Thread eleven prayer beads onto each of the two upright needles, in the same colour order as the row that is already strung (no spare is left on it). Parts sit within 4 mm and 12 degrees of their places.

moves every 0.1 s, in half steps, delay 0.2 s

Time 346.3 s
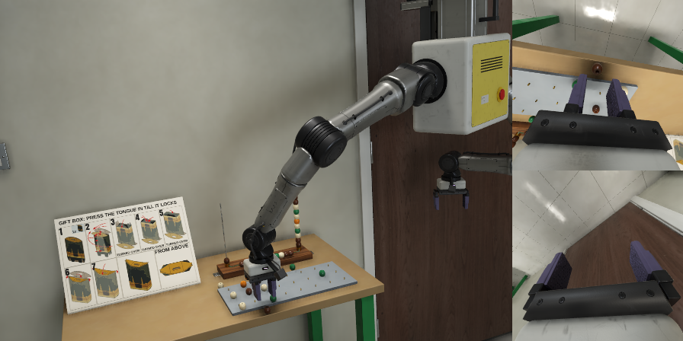C514 R672665708500600500401500514094e735610656 L491674575500600500406500467034e535561557

hold
hold
L500508500
L500520500
L500534502
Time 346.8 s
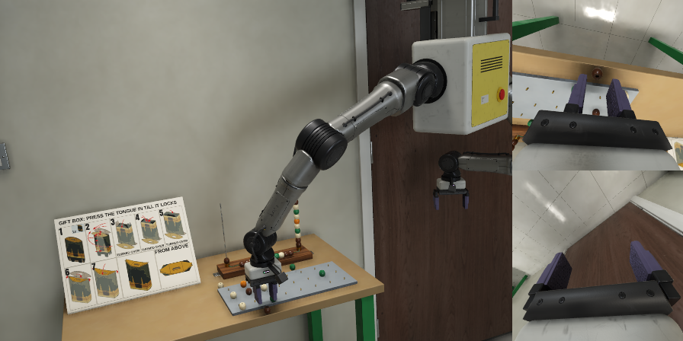C514 R672665708500600500401500514094e735610656 L491675575500600500405500467034e535562558

L502540502500500500482e499534522
L502536500
L500526500
L500514498
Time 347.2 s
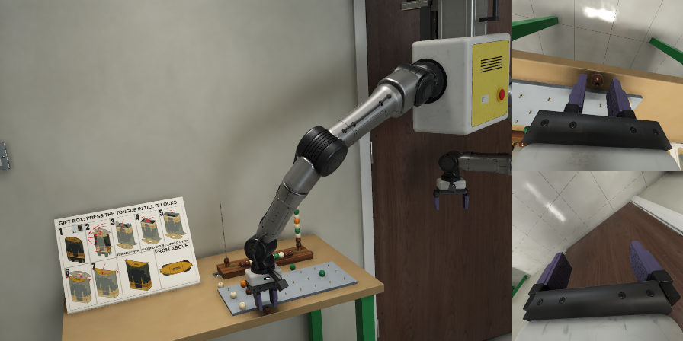C514 R672665708500600500401500514094e735610656 L491682575500600500405500467034e535569562

L500504500
hold
hold
L500500500500500500496
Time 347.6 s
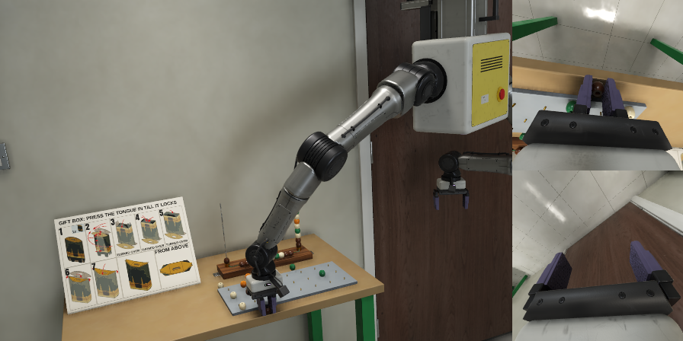C514 R672665708500600500401500514094e735610656 L491684575500600500405500467019e535570562

L500498500
L500486500
L498470500
L496448503500502500500
L494432511500506500500
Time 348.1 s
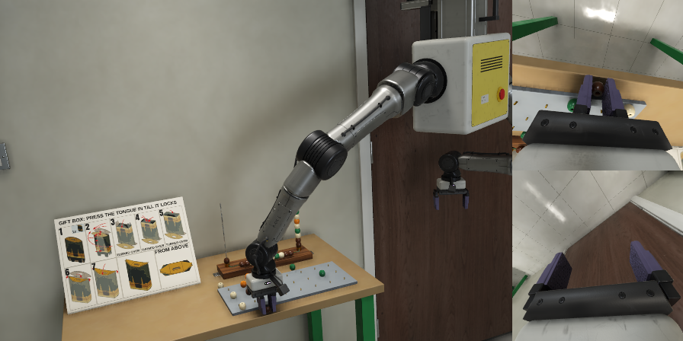C514 R672665708500600500401500514094e735610656 L491681575500600500405500467019e535567561

L485422535500516500500
L476422556500524498500
L472424569500526498500
L470426571500528500500
